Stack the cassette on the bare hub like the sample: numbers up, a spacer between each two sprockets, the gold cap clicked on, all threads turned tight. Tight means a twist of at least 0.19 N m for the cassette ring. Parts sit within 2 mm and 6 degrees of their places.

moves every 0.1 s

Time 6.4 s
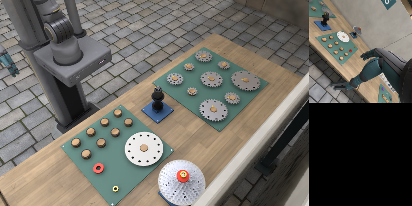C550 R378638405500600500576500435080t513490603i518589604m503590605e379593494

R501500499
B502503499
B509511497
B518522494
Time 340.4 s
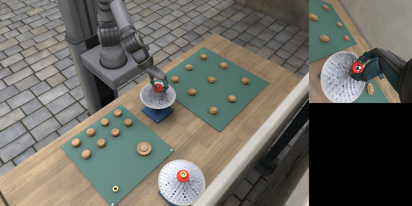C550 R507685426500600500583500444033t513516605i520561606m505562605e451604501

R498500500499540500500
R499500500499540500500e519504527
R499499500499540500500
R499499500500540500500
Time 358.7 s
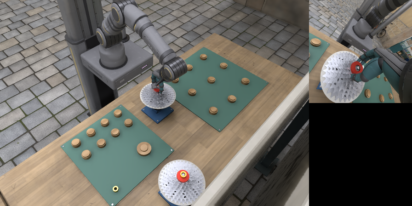C550 R507685426500600500460499592036t512514605i520563606m505563606e475620463

Rt500504500i500499500m500501500
Rt500502499i499497499m500498499
Rt501507499i499494499m500494499
Rt501512498i499490498m500491498
R500500499t501514497m500491497
Rt501515497i499490498m500490497
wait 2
R500500499500510500500
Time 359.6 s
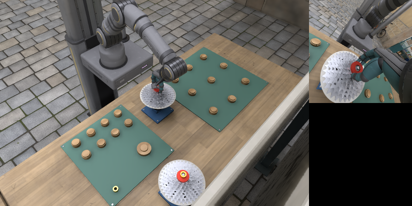C550 R507685426500600500460499592033t513516604i521561605m506562605e475620463

R500500498500531500500
R499500497500552500500
R499500497500566500500
R499500498500571500500
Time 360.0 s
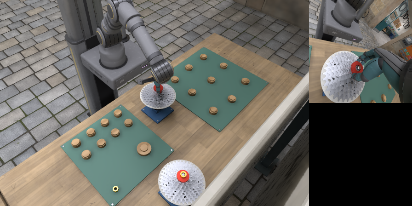C550 R506685426500600500514500599033t512516604i521562605m506562605e470618464

R499500498500573500500
R499500498500573500500
R498500498500574500500
R498500498500574500500t503514498i498490498
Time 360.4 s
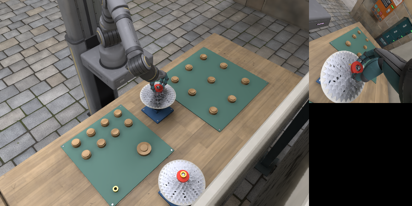C550 R507685426500600500575500566033t512516604i521562605m506562605e462610473

R498500499500573499500
R498500499500571499500
R498500499500566499500
R498500499500560500500
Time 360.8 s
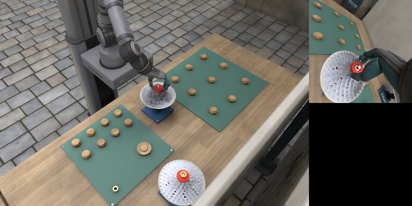C550 R507685426500600500599500485033t513516605i521562606m506562605e453604489

R499500499500553500500
R499500499500547500500
R499500500500543499500
R499500500499541499500
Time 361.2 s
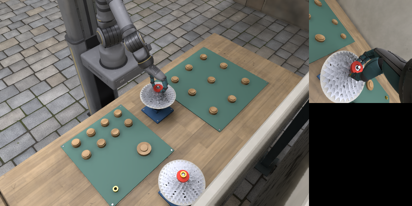C550 R507685426500600500577501437033t513516605i521562606m506562605e448604499

R499500500499540499500
R499500500499540500500
R499500500500540500500
R499500500500540500500
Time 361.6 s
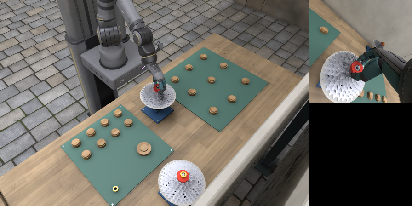C550 R507685426500600500543500410033t513516605i521562606m506562605e451604505

R499500500500540500500
R499500500499540500500
R499500500499540500500
R499500500500540500500
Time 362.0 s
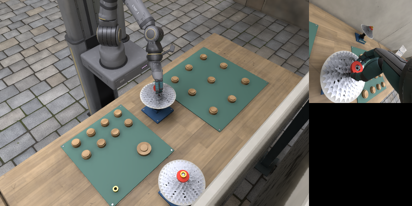C550 R507685426500600500500500400033t513516605i521562606m506562605e457605506

R499501500500540500500
R500500500500541500500
R500499500499543500500
R500499500499548500500
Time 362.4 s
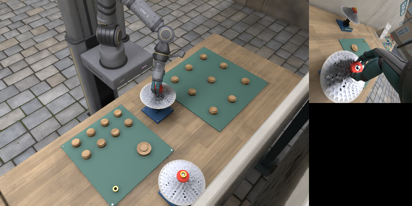C550 R507685426500600501455501410033t514516605i521562606m506562605e455604490

R501499500499554500500
R501500500500560500500e518528432
R501500500500566501500
R501501500500570502500e532529460
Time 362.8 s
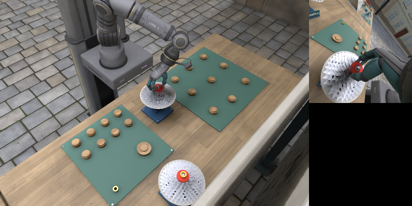C550 R507685426501600500414501449033t512516605i521561606m506562605e458612468

R501501500500572502500e536523477
R501500500500567502500e534517490
R501499500500556501500e526511497
R500500499500546500500e520508501
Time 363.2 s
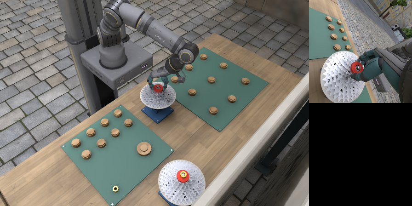C550 R507685426500600500402500522033t512516605i521561606m506562605e468618462

R500500500500540500500e521504509
R500500500500533500500e522502513
R500499499500521500500
hold
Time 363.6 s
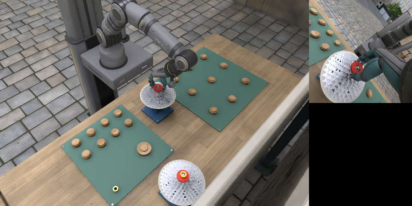C550 R506685426500600500419500558033t512515605i521561605m506561605e475619465

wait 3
Rt502512498i498493499m500493499
Rt501505499i499497499m500497499
Rt500499500i500501500m500501500
hold
Rt500498500i500501500m500501500
Rt500498500i500502500m500502500
Rt500495500i500506500m500505500
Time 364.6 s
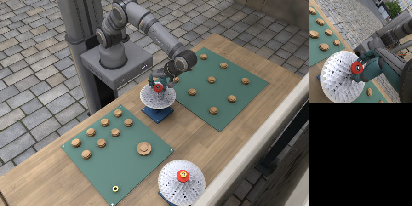C550 R506685426500600500420500559039t512513605i521564606m505565606e475619465

R500500500t501494500i500509500m500508500
Ri499506500m500506500
Rt501498500
R500500500500497500500m500500499
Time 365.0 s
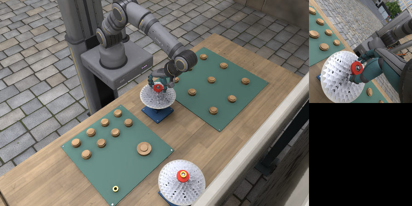C550 R507685426500600500419500559050t513508605i520571606m506571606e475619465

R500500499500479500500
R501500499500457500500
R502499500500439500500
R501499501500431500500
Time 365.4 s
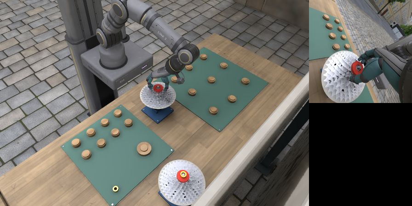C550 R507685425500600500401500517050t513508605i520571606m505570605e475617469

R500499501500428500500
R499499501500428500500
R499499501499427500500
R499499501499427500500
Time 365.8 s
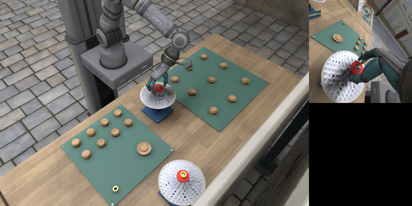C550 R507685426501600500421500439050t513508605i520571606m505570605e467609481

R499499501499427500500
R499500501500428501500
R499500500500428501500
R499500500500428500500
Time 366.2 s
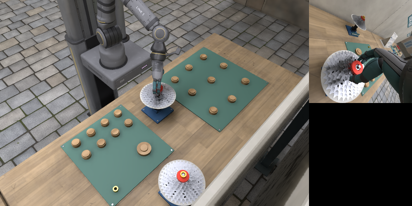C550 R506685426499600501490501400050t513508605i520571606m505570605e454604496

R499499499500434499500e469499521
R499498499499441499500
R500498497498448499500e472501491
R500499497498451499500
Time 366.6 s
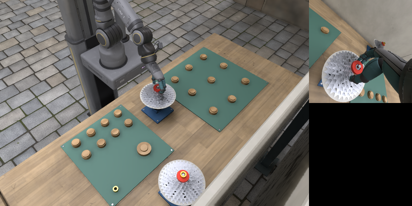C550 R506685427500600501548501412050t513508605i520571606m505571605e444604501

R499500497499452500500
R499500497500452500500
R499500498500450500500
R500500498500446500500e492507462
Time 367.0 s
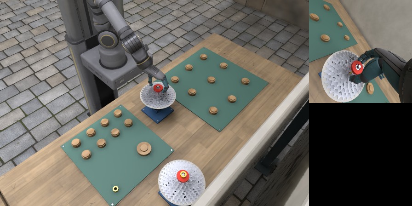C550 R506685426500600500590501456050t513508605i520571606m505571605e437605492

R500499498499442499500
R500499498499437499500
R500501498500433500500
R500503498500430501500
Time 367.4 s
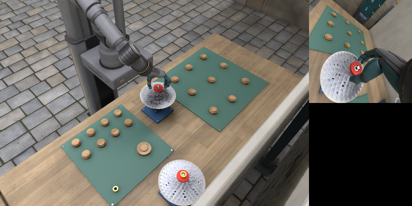C550 R506683426501600499597499525050t513508605i520571606m505571605e433610475

R500505498500429501500
R500504498500428501500
R500503498500428501500e531541445
R500501499500428501500e543533458
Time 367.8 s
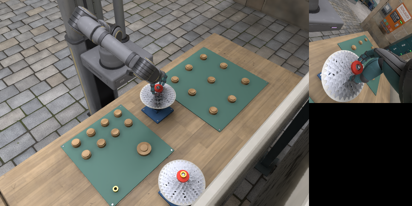C550 R506685425501600500548500588050t513508605i520571606m505571605e436624452

R501500500500428501500
R501499502500428501500e548521480
R501499502500435501500
R501498502500455501500
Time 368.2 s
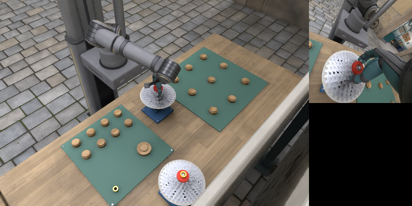C550 R506685425500600500480500598050t513508605i520571606m506571605e450632444

hold
hold
R500499500500498500500
hold
Rt500501500m500499501
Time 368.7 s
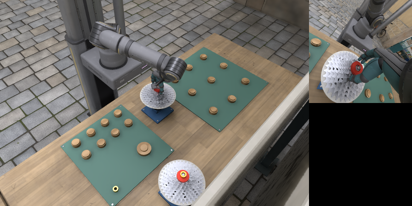C550 R507685426500600500460500592050t513508605i520571606m505571605e454634443

Rt500506500i500494500m500494501
R500500500t500511500i500489500m500489500
Rm500495500
Rt500504500i500495500m500494500
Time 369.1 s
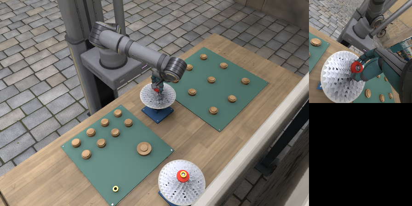C550 R507685426500600500460500592036t513515605i520563606m505564606e454634443

Ri500498499m500498499
Rt500507499i499495499m500495499
Rt501513497i499493498m500493497
Rt501515497i499492499m500492498
Rt501515496i499490498m500491497
Rt501515497
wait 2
R500500499500515500500
R500500498500537500500
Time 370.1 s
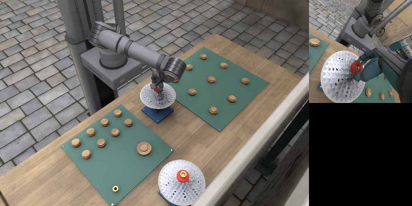C550 R507685426500600500467500594033t512516604i520562605m506563605e453633443

R499500498500556500500e468485511
R499499498500566500500
R499499498500569500500
R499499498500570500500e461467537
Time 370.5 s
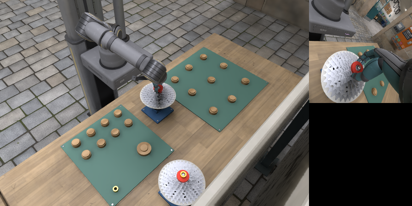C550 R506685426500600500527500596033t512517604i520562605m506563605e442628448

R499499499500571499500
R499499499500571499500
R499499499500571499500t503515497m499491498e490458566
R499498499500570500500
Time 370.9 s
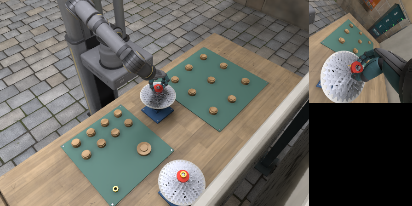C550 R506685426501600500592500540033t512516604i520562605m505563605e433616465

R499499499500568500500e519464574
R499501499501565500500e516475564
R499502499501558500500
R499501499501552500500
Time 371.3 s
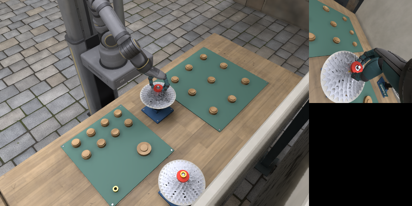C550 R507685426500600500597500478033t513517605i520563605m505563605e437606486

R499501499500546500500
R499500499500542500500
R499500499499539500500
R499500499500538500500
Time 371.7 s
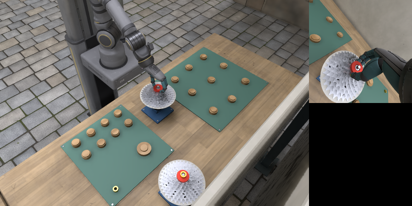C550 R506685426500600500571500430033t514517605i521563605m505562605e440604496

R500500499500538500500
R500500499500538500500
R500500499499539500500
R499500499499539500500
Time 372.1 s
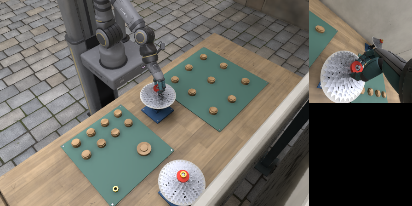C550 R507685426500600500536500407033t514516605i520563605m505562605e445604500

R499500499499539500500
R500500499500539499500
R500500499500538499500
R500500499500538500500
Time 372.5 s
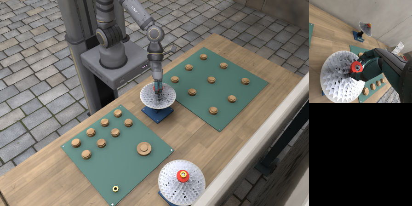C550 R507685426500600500493500400033t514516605i520562605m505562605e451604498

R500500499500539500500
R500500500500540500500
R500500500500543500500
R500500500500547500500
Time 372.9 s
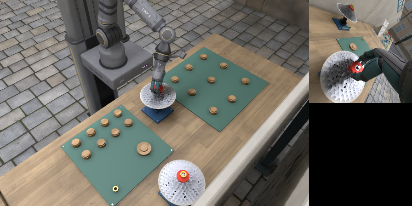C550 R507685426500600500455500410033t514516605i520562605m505562605e458605491

R501500500500553500500
R501500500500559500500e538516470
R500500499500564500500
R499500499500567501500
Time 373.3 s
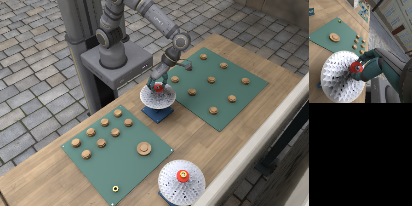C550 R507685426501600500407501463033t513516605i520562605m505562605e469609482

R499500499500553501500
R499500499500532501500
hold
R499500500500504500500
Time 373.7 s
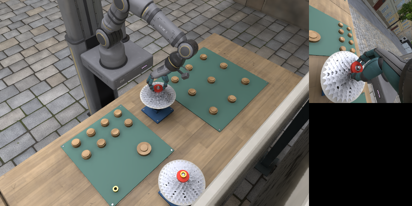C550 R507685426500600500400500500033t513516605i520562605m505562605e475614476

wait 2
Rt501510498i499494499m500495499
Rt500502500i500499500m500499500
Rt500499500i500501500m500501500
Rt500499500i500502500m500502500
R500500499t500499500i500502500m500502500
Rt500498500i500503500m500503500
Rt500494500i500506500m500507500
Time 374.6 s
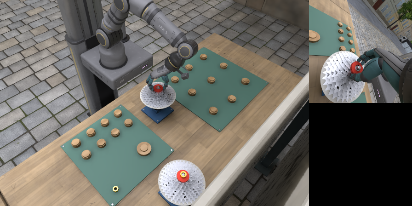C550 R507685426500600500400500501038t513513605i521564605m505564605e475614475

Ri500506500
Rt500496500
hold
R500499500500493500500
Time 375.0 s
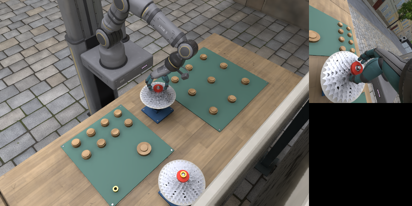C550 R506685426500600500400500500049t513508605i521570605m505570605e475614475

R501499500500473500500
R501499501500451500500
R501499501500435500500
R500499501500429500500
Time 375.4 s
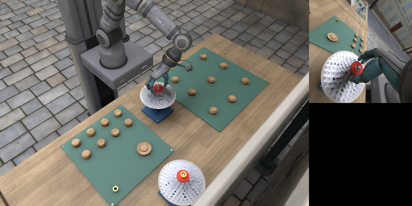C550 R507685426500600500413500450050t513508605i521570605m505570605e470610481

R499499500500427500500
R498499499500434500500
R499499499500454500500
hold
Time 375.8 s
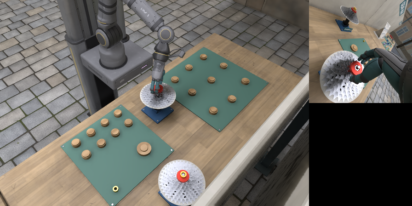C550 R506685426500600500460500408050t513508605i521570605m505570605e457604492

R500500499
R500500499500498500500
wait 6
Rt500501500i499499500m500499500
R501500500t500506500i499494500m500494500
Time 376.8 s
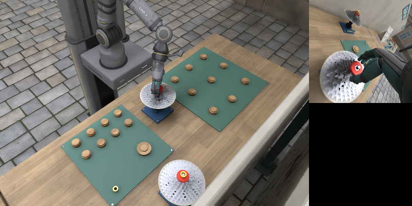C550 R506685426500600500467500405049t513508605i520570605m505570605e455604494

R502500500t500511500i500489500m500489500
Rt500504500i500498500m500498500
Ri500499500m500499500
Rt500501500i500498500m500498500
R500500499500501500500t500508499i500494500m500494499
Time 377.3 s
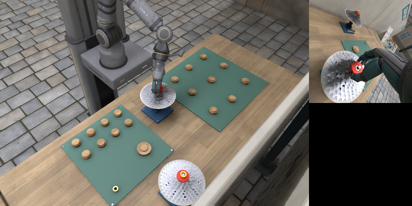C550 R507685426500600500467500405038t513514605i520564605m505565605e456604493

R500500499500507500500t501514497i499492499m500492498
R500500500500513500500t501515497i499492499m500492498
R500500500500512500500t501516497i499491498m500491498
R500500500500508500500t501515497
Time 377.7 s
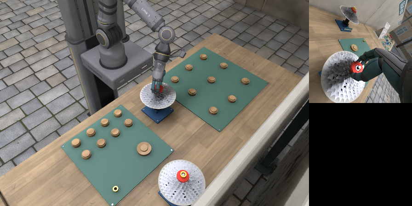C550 R507685426500600500458500409033t512517604i520562606m505563605e458605492

hold
Rt502515497
hold
hold
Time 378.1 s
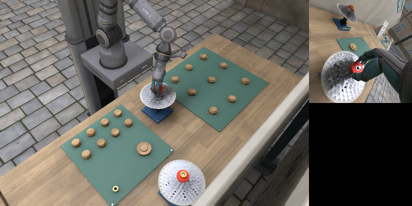C550 R507685426500600500455500410033t512517604i520562605m505563606e458605491

R500500500500507500500t503523493i498487497m500486495
R500501500500514500500t504532488i498483495m500482493
R500501500500520500500
R500500500500522500500t504532488i498482495m499481493
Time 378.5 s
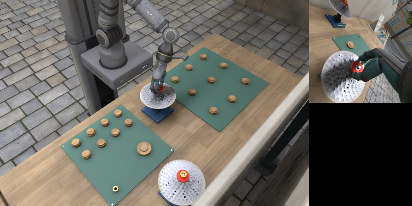C550 R507685426500600500445500416032t513518604i521561605m506563605e460605490

R500500500500522500500t504532488i497482495
R500500500500522500500
R500500500500522500500
R500500500500523500500
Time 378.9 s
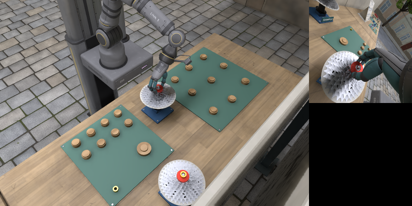C550 R507685426500600500424500435032t513518604i521561605m505563605e465607486

R500500500500523500500
R500501500500522500500
R500500500500522500500
R500500500500522500500
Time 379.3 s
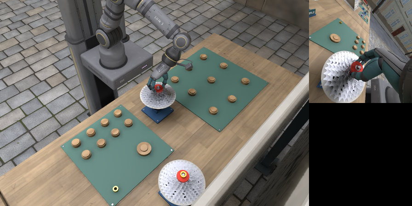C550 R507685426500600499410500456032t514518604i520561605m505563605e469609482

R500500500501522500500
R500500500501522500500
R500500500500522500500
R500500500500522500500
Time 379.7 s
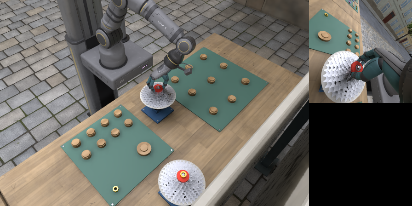C550 R507685426500600500403500477032t514518604i520561605m505562605e473611479

R500500500500516500500
hold
hold
hold
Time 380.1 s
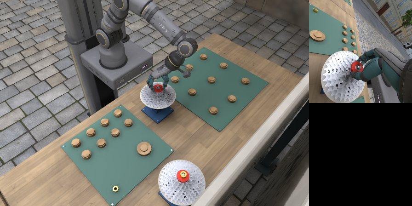C550 R507685426500600500400500491032t514518604i520561605m505562605e475613477

hold
R500500500500504500500
R500500500500507500500
R500500500500511500500
R500500500500511500500
